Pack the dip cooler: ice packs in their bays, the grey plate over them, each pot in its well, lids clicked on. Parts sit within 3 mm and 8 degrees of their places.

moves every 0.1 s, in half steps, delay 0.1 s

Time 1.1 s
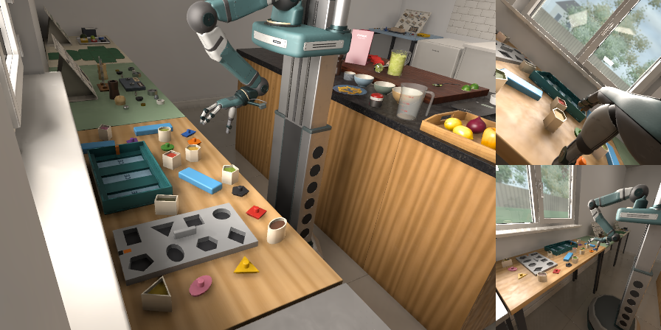C529 R479635566461588473424453456096t515488623i521606624m504606625e466539563

hold
Rm500498500
Ri498500500m500481499
Ri496500500m500456485
Ri495500500m501445462
Rm502459456
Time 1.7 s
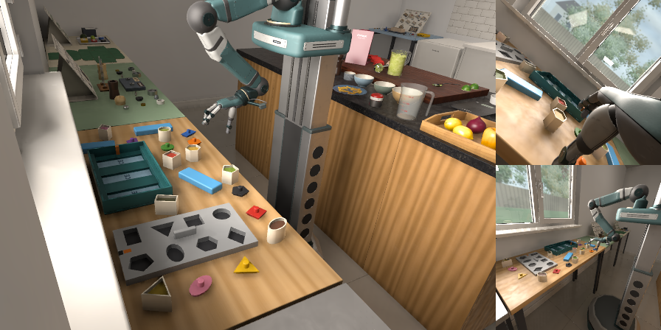C529 R479635566461588473424453456086t515488623i518605624m504572617e466539563

Ri498500500m502482469
Rm501496487
Rm500499494
Rm500500495
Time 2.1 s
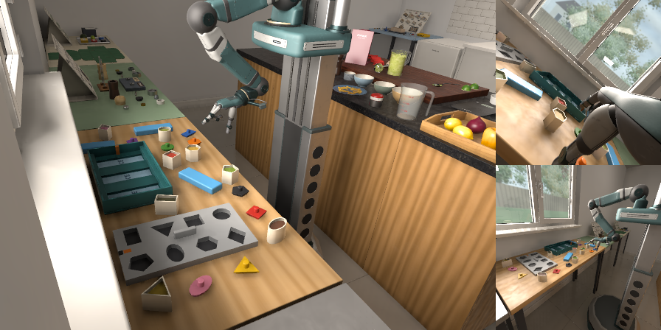C529 R479635566461588473424453456071t515488623i516605624m506544578e466539563

R487496502502504499500
R469488506504508495500
R444480515509514488500
R419472526515520483500
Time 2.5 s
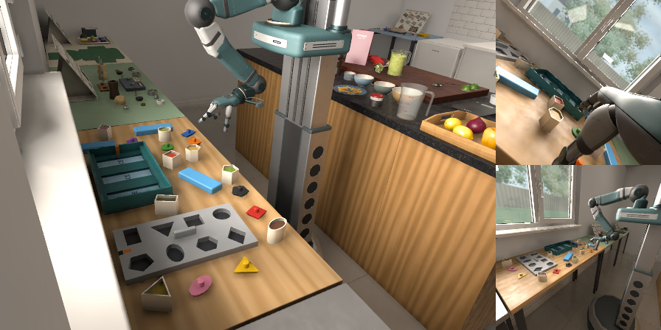C529 R475634567463590476420456459072t515488623i516605624m506543574e465535565

R409464539517522479500
R413458551520522477500
R420452561522518476500
R428446567523516475500
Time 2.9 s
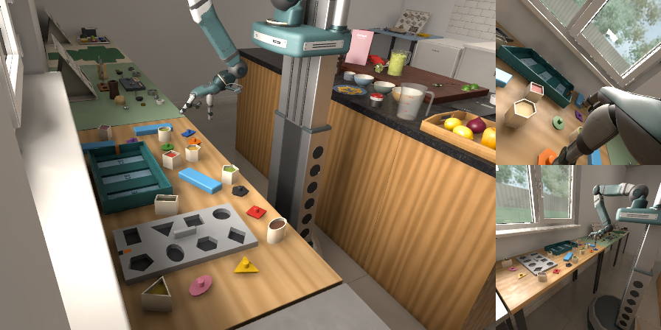C529 R457627577475597493409474467072t515488623i516606624m506543574e458508579

R440440573523512475500
R451434578522508476500
R461428577519506475500
R471426577517506477500
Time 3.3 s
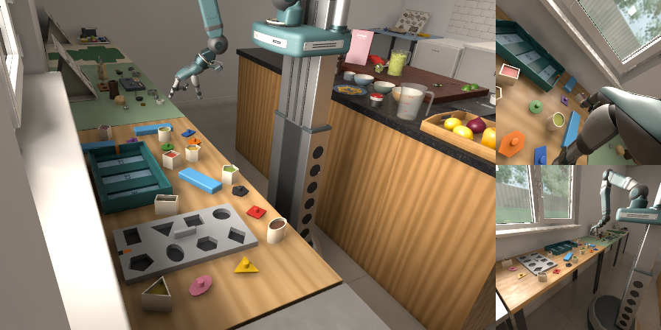C529 R446614593493599510404496472072t515488623i516606624m506543574e464478596

R478422577514504479500
R484418575514502482500t500501500i500499500
R490416573512500483500t500511501i500489501
R496414571511500484500t500512501i500488501
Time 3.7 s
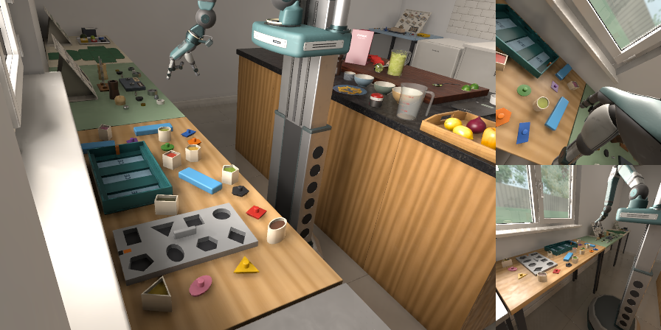C529 R442596608507598520404512475070t515489623i516604624m506543574e480456608

R499414571509502488500t500515501i500485501
R502414569508502491500t500513500i500488500
R506412568508502491500t500506500i500494500
R508412567508502494500t500505500i500496500
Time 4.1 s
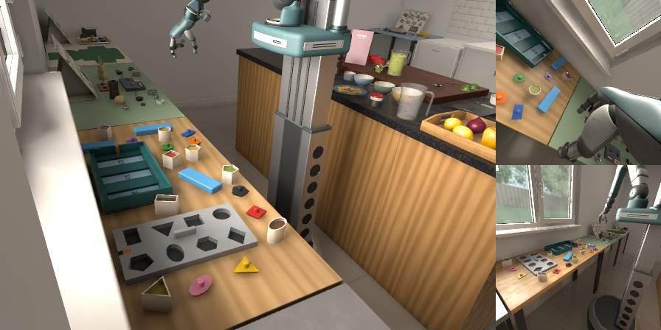C529 R443578622515595526405521477043t515507624i516586625m506543574e500444613

R509412568509502498500t500508500i500493500
R511412570510504503500t500501500i500499500
R511412570509506506500t500506500i500493500m500500499
R512414569509508508500t500498500i500502500m500500501
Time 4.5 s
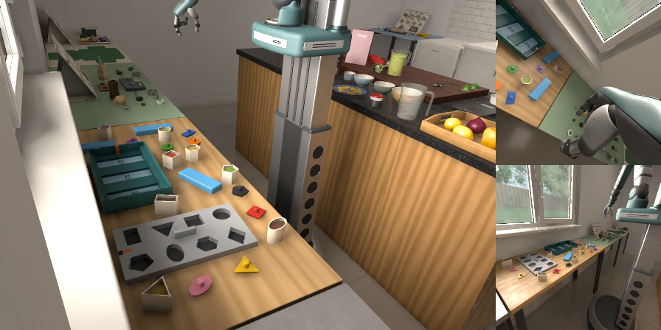C529 R445558636516594531404523481036t515511624i516582625m506543574e519437613

R511414570511510512500m500500501
R510414573512510516500i499504500
R510416573515512519500
R507420572515514523500
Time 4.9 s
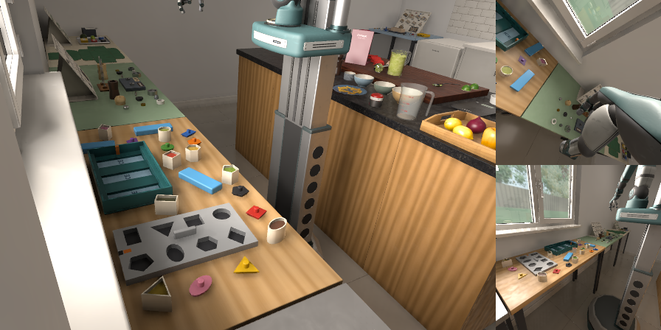C529 R448540650509592537402514489038t515510624i515583625m506543575e535435608

R507434562514512522500
R506452548512510516500
R503472530507506510500
hold
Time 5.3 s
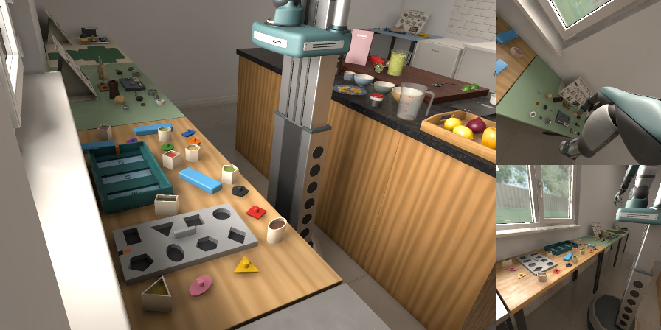C529 R449527661500589545400501498038t515510624i515583625m506543575e544435604

hold
R501500502
hold
R501502502
R500508500e498508501
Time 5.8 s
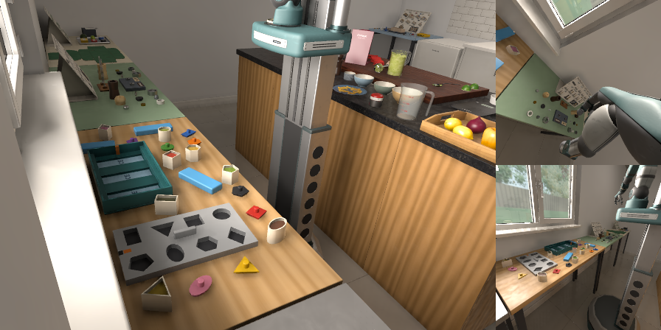C529 R449526662499589546400500499038t515510624i515583625m506543575e545435603

R500518500e500518500
R500526500e500528500
R500532500e500534500
R500538500e500538500
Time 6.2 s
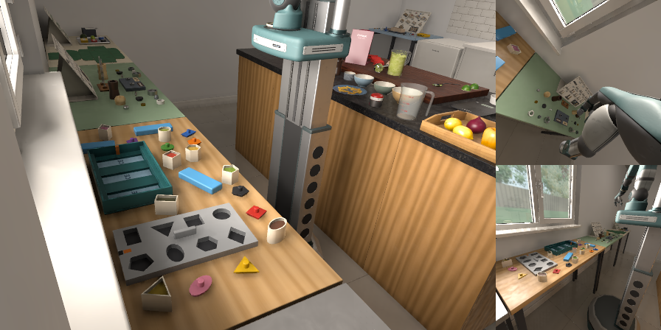C529 R449531662499589546400500499038t515510624i515583625m506543575e545439603

R500546500e497540502
R500550500e495540504
R498548501e495540504
R498542501e498540501
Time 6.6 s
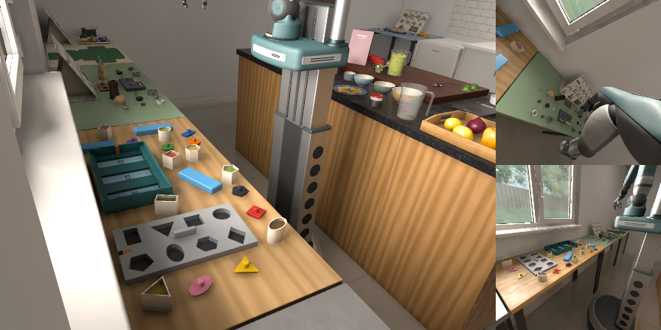C529 R449541662499589546400500499038t515510624i515583625m506543575e544447604

R500540500e500542500
R502540499e502542499
R500538500e502542499
R500540500e500542500
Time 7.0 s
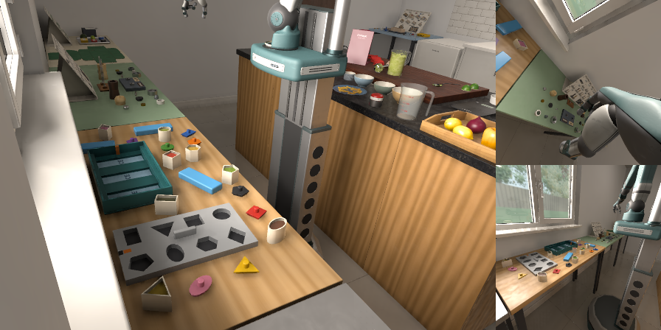C529 R449550662499589546400500499038t515510624i515583625m506543575e544456604

R500540500e500542500
R500542500e500542500
R500540500e500542500
R500542500e498540501
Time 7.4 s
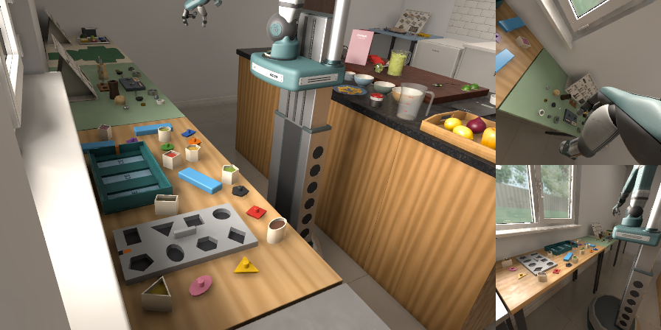C529 R449559662499589546400500499038t515510624i515583625m506543575e544465604

R500542500e498540501
R500540500e500540500
R500538500e500542500
R500538500e502542499
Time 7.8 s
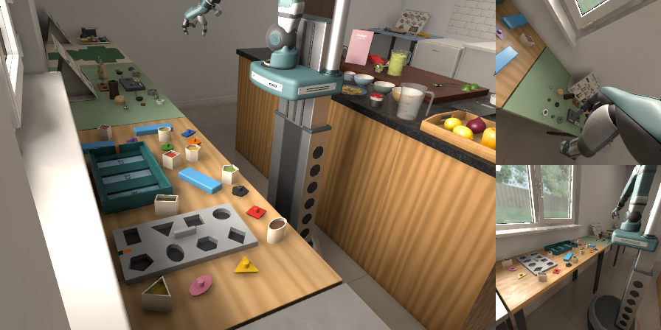C529 R449567662499589546400500499038t515510624i515583625m506543575e544474604

R500542500e500542500
R500542500e500542500
R500542500e500542500
R500540500e500542500
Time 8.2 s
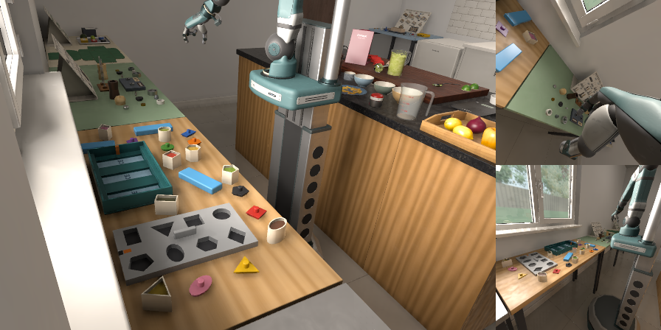C529 R449576662499589546400500499038t515510624i515583625m506543575e544483604

R500542500e500542500
R500540500e500542500
R500542500e500542500
R500542500e500542500
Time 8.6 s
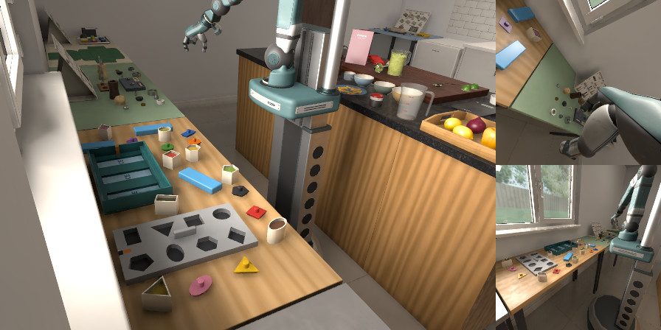C529 R449585662499589546400500499038t515510624i515583625m506543575e544492604

R500542500e500542500
R500542500e500542500
R500540500e500542500
R500538500e500542500
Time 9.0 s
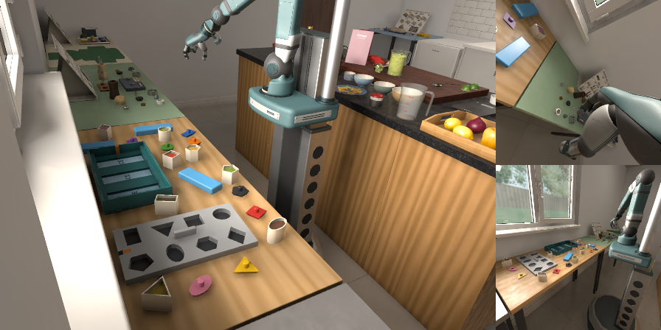C529 R449594662499589546400500499038t515510624i515583625m506543575e544501604

R500534500e503542498
R500526500e505540496
R500518500e503526498
Re500510500
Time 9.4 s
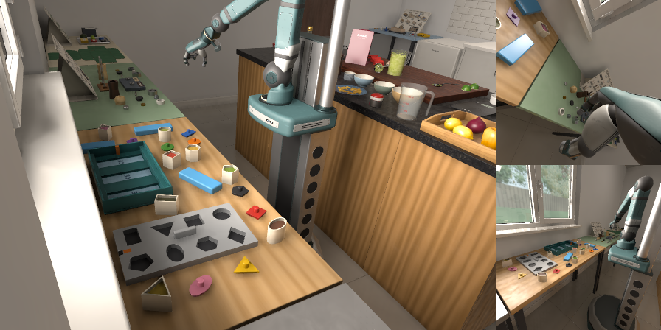C529 R449601662499589546400500499038t515510624i515583625m506543575e545509603

hold
R500502500
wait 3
B500500502
B499500508
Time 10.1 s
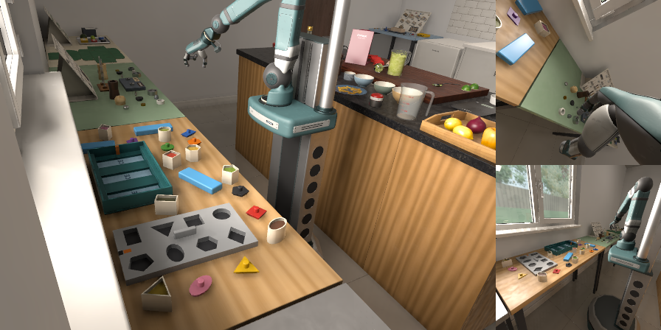C529 R449601662499589546400500499038t515510624i515583625m506543575e545511603

B497500517
B496500527
R500500500 B495500535
B494500542
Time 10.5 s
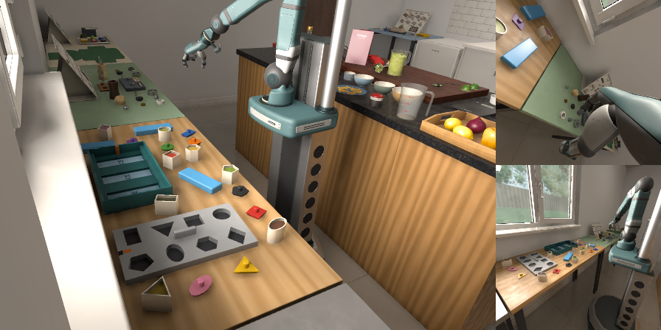C529 R448601658497589546400500494038t515510624i515583625m506543575e546511603

B493500550
R502500499 B492500557
B491499563
B490499568
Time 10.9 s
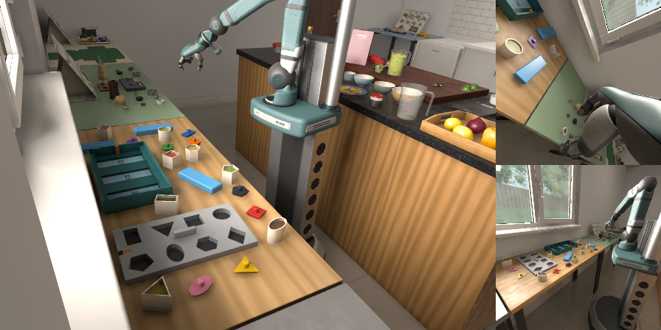C529 R445601645491589545402500480038t515510624i515583625m506543575e550511605

B490499572
B489499576
R499500498 B488499579
B488499582
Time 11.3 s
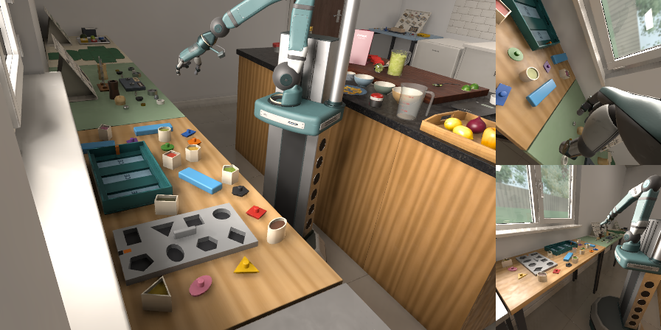C529 R445602624481589542409500459038t515510624i515583625m506543575e556511607

B488499583
B488499583
B488499582
B489499581
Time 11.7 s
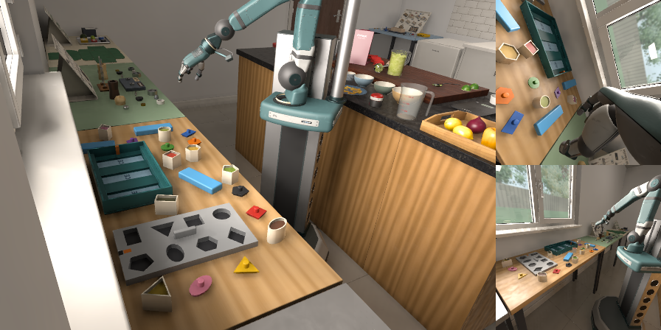C529 R450601601472589536422500438038t515510624i515583625m506543575e562511612

B489499579
B489499575
B490499571
B491499566
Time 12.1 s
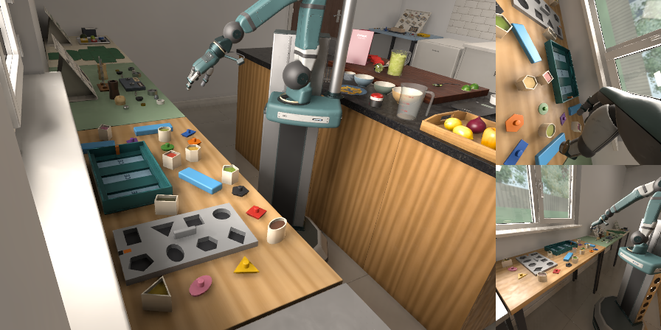C529 R460601581464589528438500421038t515510624i515583625m506543575e566511618

B491499561
B492499554
B493499547
B494499539
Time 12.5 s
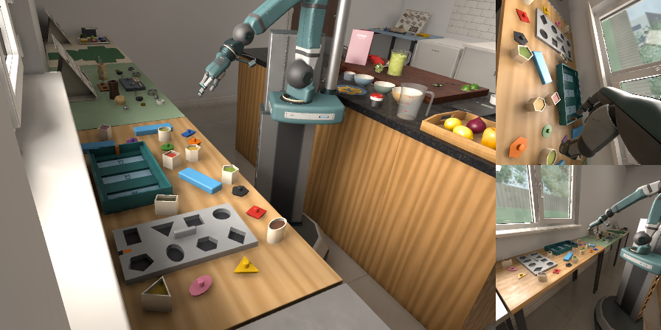C529 R471601567460589521454500411038t515510624i515583625m506543575e568511623

R499502498 B496499532
R498500501 B497499524
B498499515
B499500507
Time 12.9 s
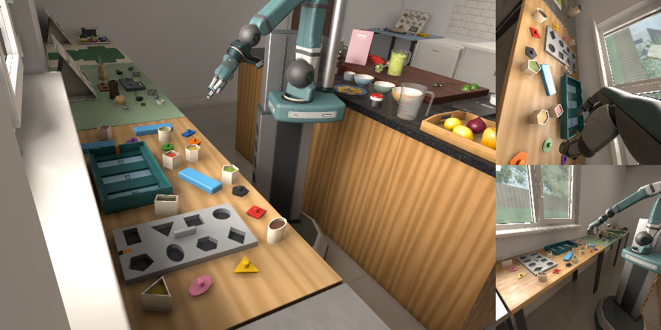C529 R478602560458589517463500407038t515510624i515583625m506543575e569511626

B506500507
B517500517
B530500531
B542501545
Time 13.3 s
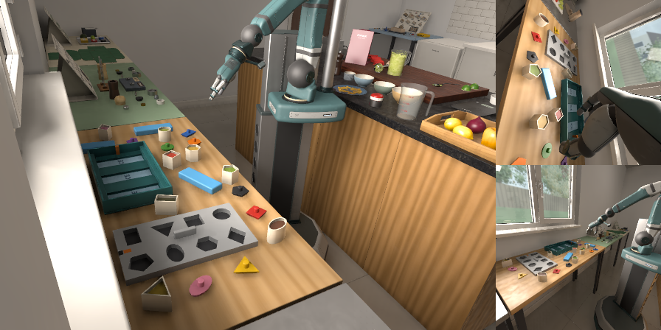C529 R480601556457589515465500406038t515510624i515583625m506543575e570511624

B552502556
B558503562
R502500499 B563504567
B564504567
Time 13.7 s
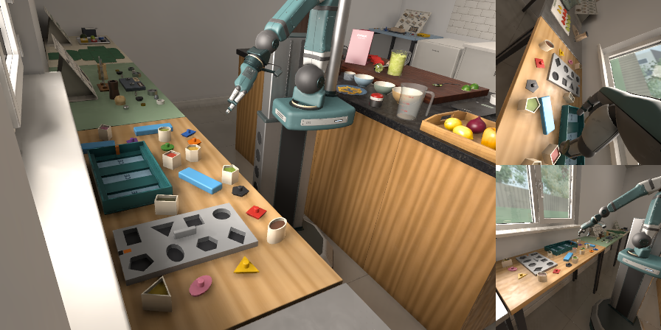C529 R497602524456589509479500402038t515510624i515583625m506543575e576511605

B563504565
B559504561
B552504554
B543503542
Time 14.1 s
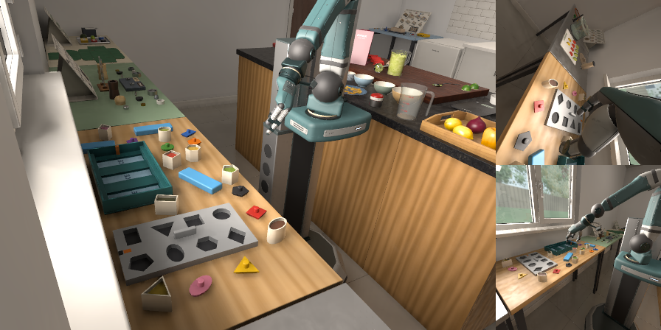C529 R526602488454589501498500400038t515510624i515583625m506543575e588511582

B532502529
R498500501 B518501516
R497500502 B508501503
B510501490
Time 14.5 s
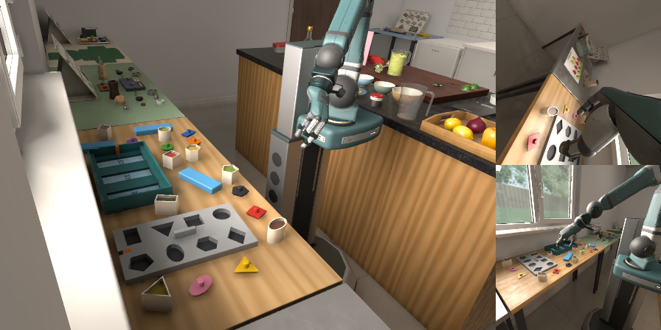C529 R543602471454589496508500400038t515510624i515583625m506543575e596511572

B521501478
B534500465
R502502496 B546499452
B554498444
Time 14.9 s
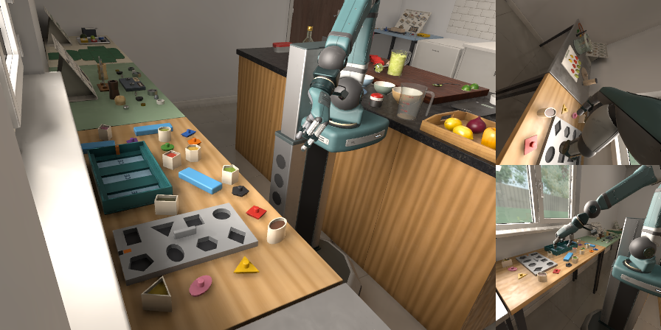C529 R542601467454589499503500400038t515510624i515583625m506543575e600511564

B560497440
R499500498 B563497437
B564497437
B560497439
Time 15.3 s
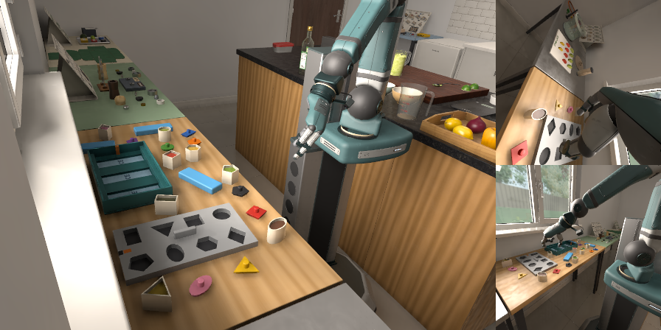C529 R537602454455589506486500401038t515510624i515583625m506543575e610511539

B554497444
B547498453
B537498464
B524499476
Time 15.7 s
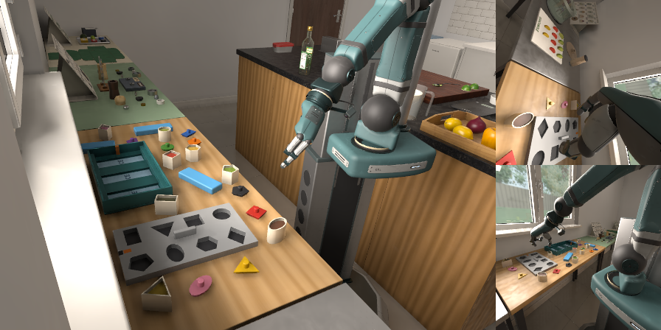C529 R530602443456589514470500405038t515510624i515583625m506543575e616511515

R500500503 B510499490
hold
R501498502
hold
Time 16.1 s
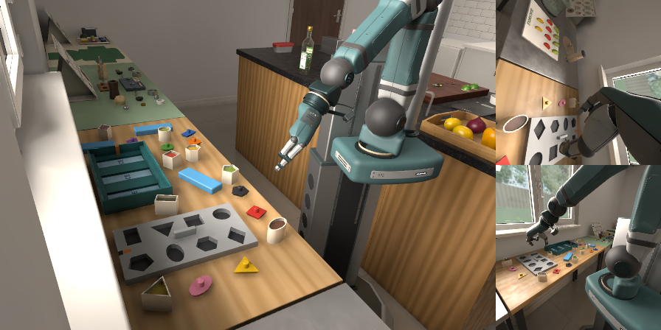C529 R527602440457589516466500406038t515510624i515583625m506543575e617511509

hold
hold
hold
R488510514501504502500 B500500500
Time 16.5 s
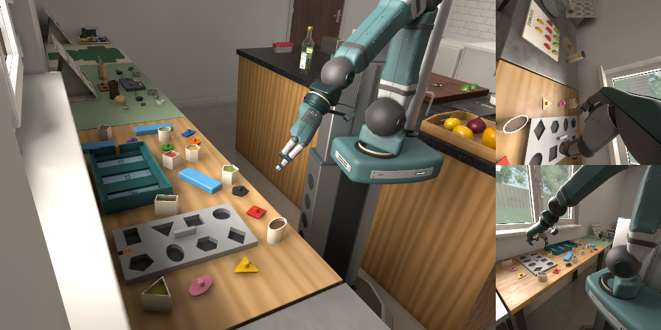C529 R527602440457589515466500406038t515510624i515583625m506543575e617511509

R471520532501508504500
R453534551503512508500
R438542567504516509500
R431546575504518509500
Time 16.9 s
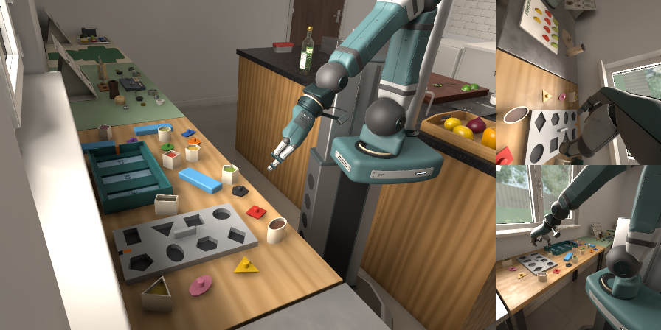C529 R522606446456588519461500408039t515510624i515583625m506543575e615510507

R428548577506518511500
R428548580506518511500
R428548580506518511500
R429548582506516511500
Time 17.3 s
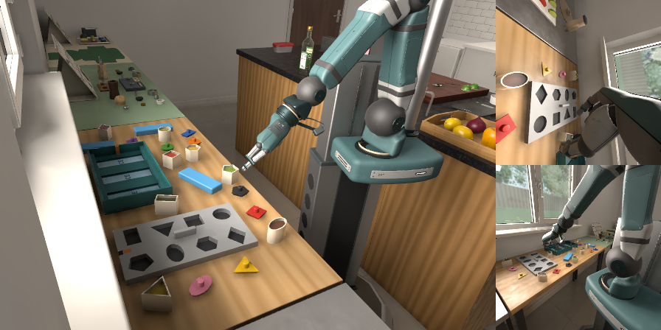C529 R508616462453584527450500414039t515510624i515583625m506543575e604510501

R429550582508516511500
R429550582507516510500
R429548582507514510500
R428548580508514511500
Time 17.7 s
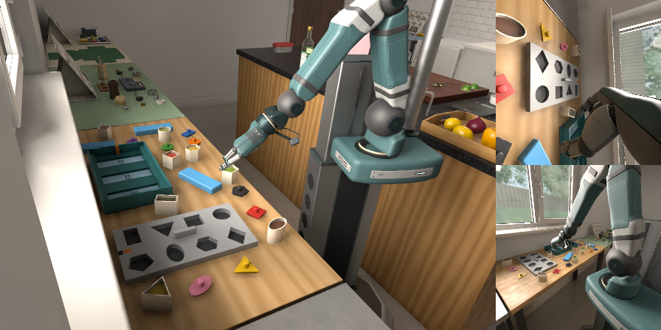C529 R493626478452580537440500420039t515510624i515583625m506543575e587513498

R429548582507514510500
R431548581507512510500
R434546575507510510500
R448536560506508508500
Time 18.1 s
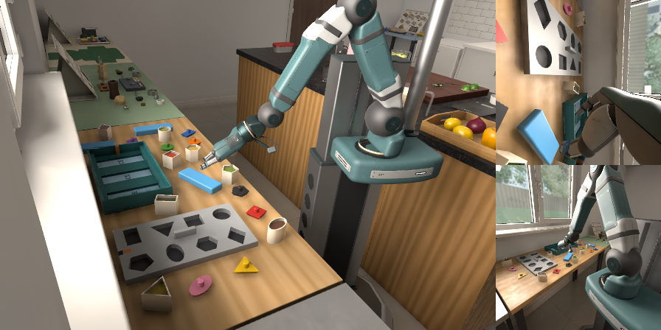C529 R478636495451574545432500426039t515510624i515583625m506543575e569521499

R463524543505506506500
R481512525
hold
hold
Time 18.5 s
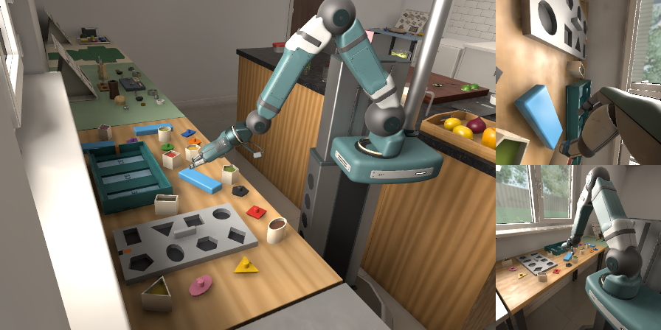C529 R470642505450571550429500430039t515510624i515583625m506543575e560526502

hold
hold
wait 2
R501518502
R501540502
